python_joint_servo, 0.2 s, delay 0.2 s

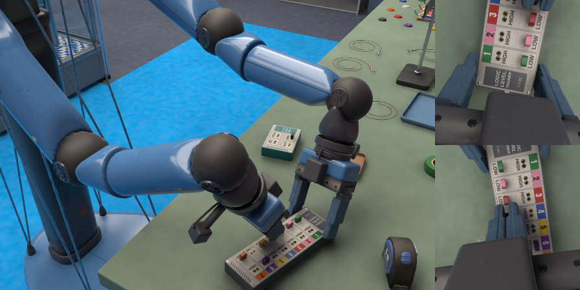R joints 2 41 77 30 -107 -62, 675 -133 53, 16 48 -86, 95 -31 0, 5. L joints -15 65 26 26 -85 -95, 716 -58 27, 0 -45 -89, -94 30 -15, 71. Torso joints 561. Camera 885 -618 592, -45 68 -58, 84 54 -1
right.servo_j([0.042, 0.717, 1.349, 0.530, -1.869, -1.090])
right.gripper.move(0.005)
left.servo_j([-0.265, 1.137, 0.454, 0.452, -1.478, -1.662])
left.gripper.move(0.071)
torso.move(0.561)

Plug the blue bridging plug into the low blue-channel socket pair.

right.servo_j([0.042, 0.711, 1.314, 0.524, -1.838, -1.109])
right.gripper.move(0.000)
left.servo_j([-0.266, 1.164, 0.350, 0.453, -1.410, -1.697])
left.gripper.move(0.061)
torso.move(0.560)
